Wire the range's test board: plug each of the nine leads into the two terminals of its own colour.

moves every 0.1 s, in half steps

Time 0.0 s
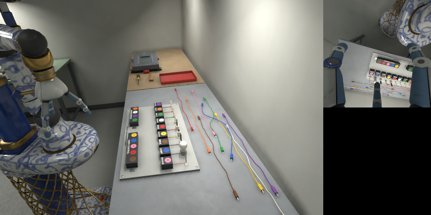C531 R409582387500600500514500599142t500418647i571541647m429541647e345528437

Rt500501500i499499500m501499500
Rt500505500i493496501m507496501
Rt500523506i477487506m523487506
Rt500538507i475485505m525485505
Rt500538504i475485503m525485503
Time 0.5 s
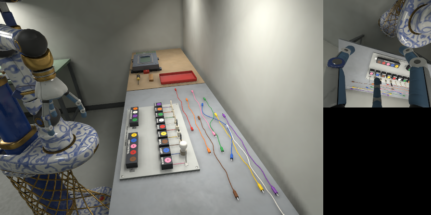C531 R409582387500600500514500599104t500441652i552530651m448530651e345528437

Rt500528500i475485499m525485499
Rt500517497i476487497m524487497
Rt500513495i481490495m519490495
Rt500511495i488494496m512494496
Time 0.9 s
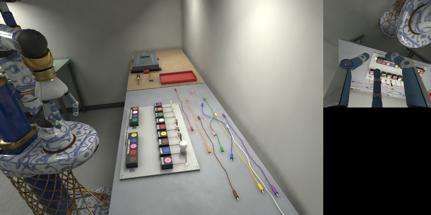C531 R409582387500600500514500599045t500470651i527515650m473515650e345528437

Rt500507496
hold
hold
hold
B503503503
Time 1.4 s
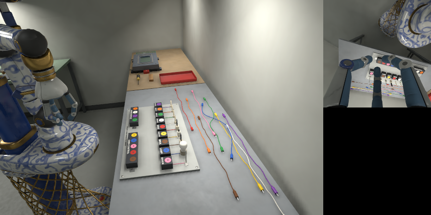C531 R409582387500600500514500599027t500479646i518511647m482511647e345528437

B511511511
B521522521
B530532531
B536540538
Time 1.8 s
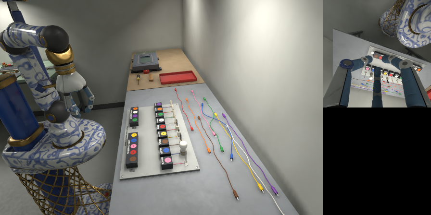C531 R423582400500600500507500600027t500479646i518511647m482511647e354528444

B540544543
B541546544
B539543541
B534537535
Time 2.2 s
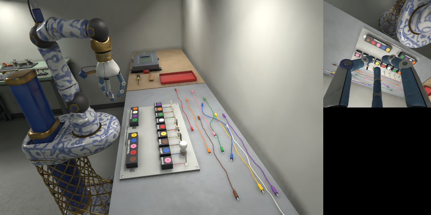C531 R445582424500600500496500600027t500479646i518511647m482511647e372528462

B527528528
B517518518
hold
hold
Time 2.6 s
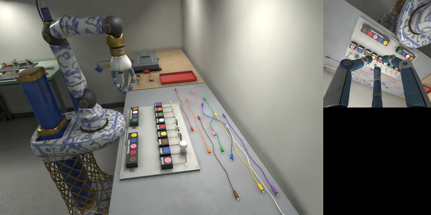C531 R454582437500600500490500600027t500479646i518511647m482511647e380528471

hold
hold
hold
hold
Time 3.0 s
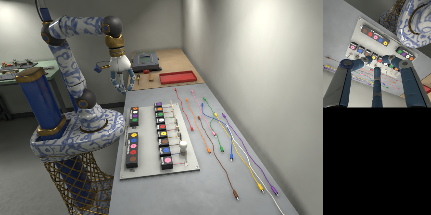C531 R454582437500600500490500600027t500479646i518511647m482511647e380528470

hold
R500504500
R500516500e500516500
R500532500e500534500
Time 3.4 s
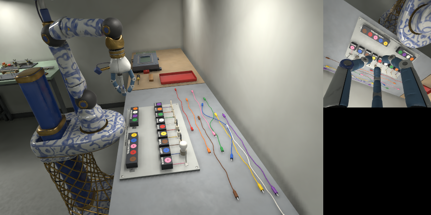C531 R454584436500600500490500600027t500479646i518511647m482511647e380529470

R500544500e500544500
R500554500e500544500
R500550500e500544500
R500546500e500544500
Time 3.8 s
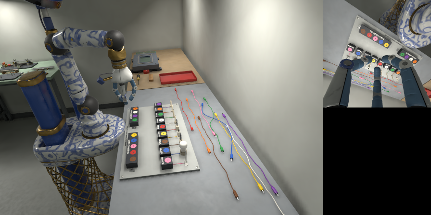C531 R454594436500600500490500600027t500479646i518511647m482511647e380538470

R500542500e500544500
R500544500e500544500
R500540500e500544500
R500542500e500544500
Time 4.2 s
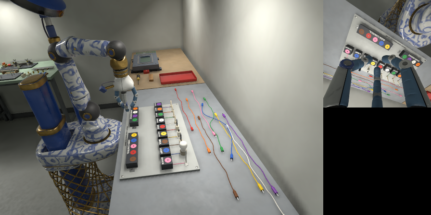C531 R454603436500600500490500600027t500479646i518511647m482511647e380547470

R500538500e500544500
R500528500e500540500
hold
hold
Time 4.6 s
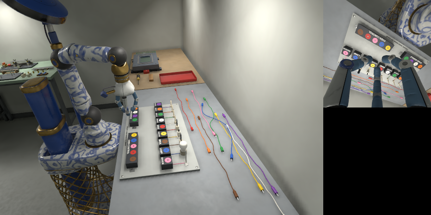C531 R454608436500600500490500600027t500479646i518511647m482511647e380555470

hold
hold
hold
R514492492t500499500i501500499m499500499
R534488480498500500500
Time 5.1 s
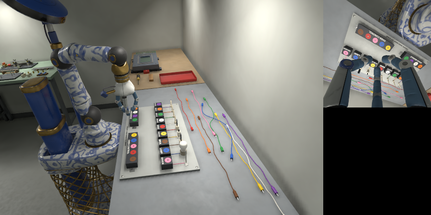C531 R455608436500600500490500600027t500479646i518511647m482511647e381554470

R560500464492502500500i501500500m499500500
R582516452484504502500
R598528444474504502500
R606536440464506502500
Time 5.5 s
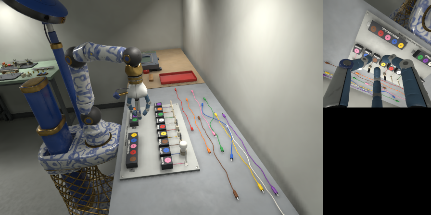C531 R468609428499600493492507599029t500478646i519511647m481511647e400554471

R608542440458504500500
R610546440454502498500
R608548440452498498500
R608550440450494496500
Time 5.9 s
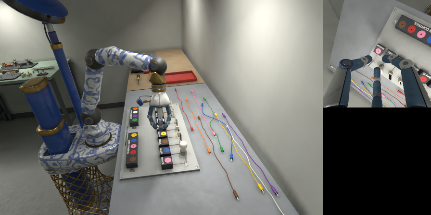C531 R493619413497592460494539592029t500478646i519511647m481511647e421559472

R608552440448488494500
R606550442450484494500
R604552442452476494500
R604554440456470492500
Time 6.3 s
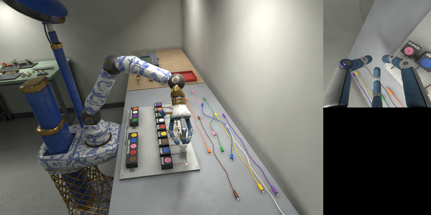C531 R516630400505573432487568572029t500478646i519511647m481511647e439569475

R602556440464464490500
R600560440472460490500
R596562438482460490500
R594564438490460490500
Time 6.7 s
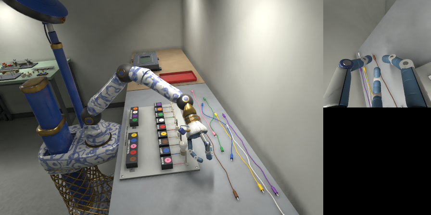C531 R537641387528558423475582552029t500478646i519511647m481511647e452580473

R584564442496464490500
R572564450500468492500
R550556462500478494500
R532546472500488496500
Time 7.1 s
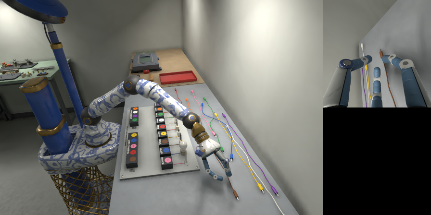C531 R553655377545555430469583545028t500478646i519511647m481511647e460591462

R516524486500494496500
R504508496
R498500500
hold
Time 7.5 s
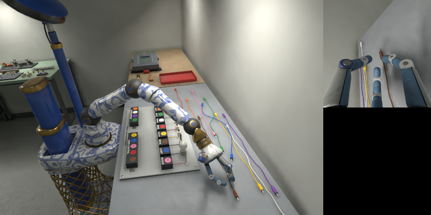C531 R555658375548554431469584545028t500478646i519511647m481511647e461594461

R502500496
R512500486
R522504474
R526510468
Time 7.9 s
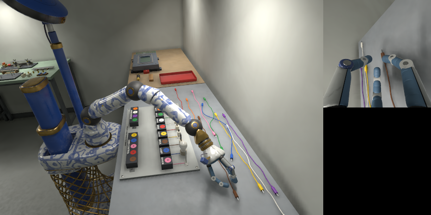C531 R557658373548554431469584545028t500478646i519511647m481511647e462597457

R524516470
R516524478500502500500
R508530488
R502530496
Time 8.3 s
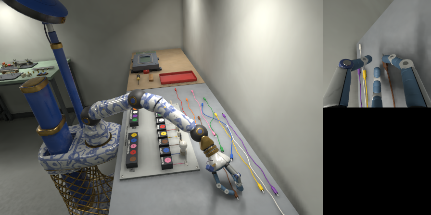C531 R560663368547555431469584545028t500478646i519511647m481511647e464604451

R500526500
R500520500
R500514500
R500512500
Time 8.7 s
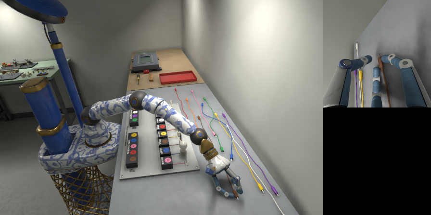C531 R560667368547554431469584545027t500478646i519508646m481508646e465606452

hold
Ri500504501m500505501
Ri500505501
Rt500499500i489498501m510498501
Ri482493494m519493493
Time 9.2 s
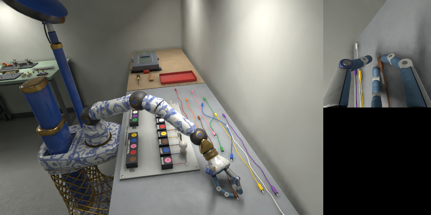C531 R560667368547554431469584545026t500478646i519507646m481507646e465606452

Ri484494494m516494493
Ri491500497m510499496
Ri490502497m509502497
hold
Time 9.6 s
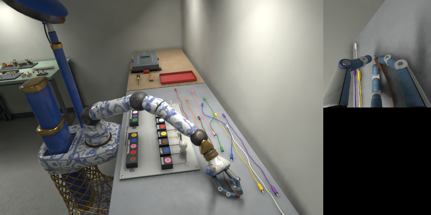C531 R561668368547555431469584545016t500477646i513503646m489503645e465607452

Rm509502497
hold
hold
hold
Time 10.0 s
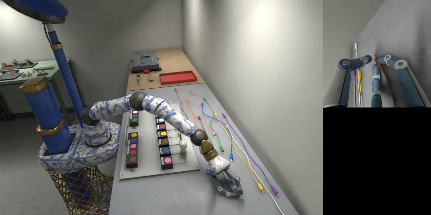C531 R561668368547554431469584545016t500477646i513503646m489504645e465607452

Ri480493487m519493488
Ri479493486m520492487
Ri479494487m520493488
Ri480498489m519497490
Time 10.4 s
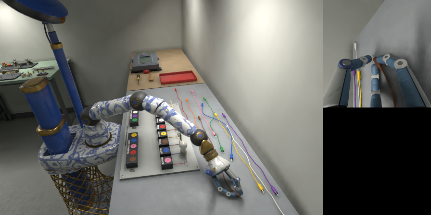C531 R560668368547555431469584545015t500477646i513499644m490500643e465607452

Ri480499490
hold
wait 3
R494478506
R486454514502502500500
